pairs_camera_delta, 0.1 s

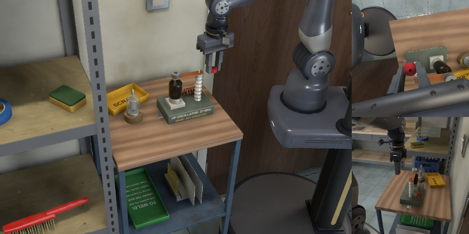R 121 -159 1423, -2 79 61, -86 30 -42, 25. Base. Camera 954, 2 -79 -62

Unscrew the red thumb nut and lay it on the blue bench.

position x=+17 y=+21 z=-15 rotation rx=-0.5 ry=+18.9 rz=+14.8 grip=-25 | base forward=+0 left=+0 turn_left=+0.0
